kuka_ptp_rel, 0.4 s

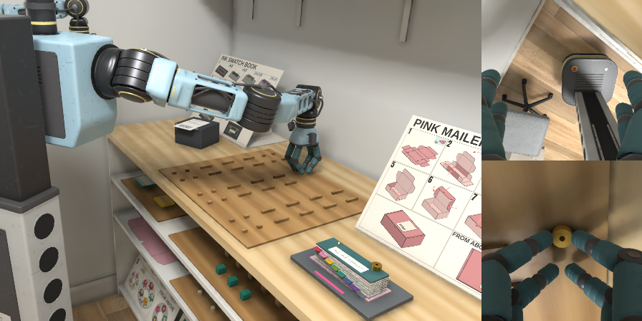R joints 58 59 -57 61 72 -87 40, 513 -504 24, -2 -2 -100, 73 -68 0, 16, tips 19 -15 131, 19 17 131, -19 11 129, -19 -11 129. L joints 109 59 -91 115 -75 100 -33, 416 222 237, 0 0 -100, 0 -100 0, 112, tips 19 66 131, 19 -66 131, -19 -66 131, -19 66 131. Torso joints 659. Base. Camera -738 -813 538, 86 35 -36, 39 -92 4

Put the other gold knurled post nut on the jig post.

R: PTP_REL {A1 1.90, A2 9.51, A3 3.78, A4 10.84, A5 3.60, A6 -8.08, A7 0.84}
R: GRIP(1.3)
L: PTP_REL {A1 0.03, A2 0.02, A3 0.02, A4 0.10, A5 0.02, A6 0.01, A7 0.09}
